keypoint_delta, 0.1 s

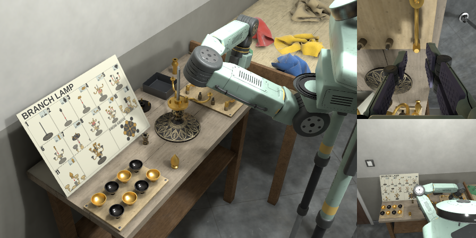R 220 887 1250, -15 96 -22, 82 -1 -58, 29. Base. Camera 981, 1 64 77, 100 -2 0

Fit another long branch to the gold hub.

R499509498501501502501501502 B500500500
